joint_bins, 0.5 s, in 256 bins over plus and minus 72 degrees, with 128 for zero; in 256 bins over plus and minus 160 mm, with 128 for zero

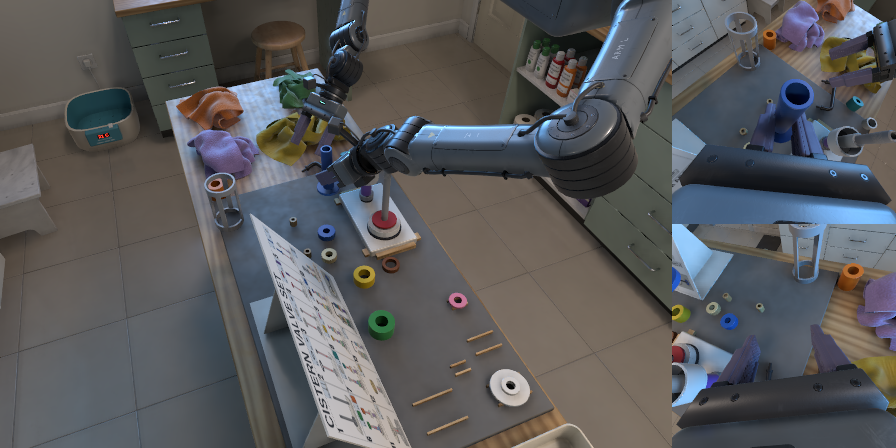R joints 44 57 -94 108 3 -28 -112, 477 -177 922, 63 38 -68, 51 -86 0, 69. L joints 70 40 -108 104 -13 -16 -105, 491 17 988, 37 -63 -68, -86 -50 0, 25. Torso joints 650. Base. Camera 741 789 1697, -22 -65 -73, -94 35 -2

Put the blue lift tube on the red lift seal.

133 108 138 89 116 133 145 188 137 144 127 158 121 116 135 44 128 128 128 128
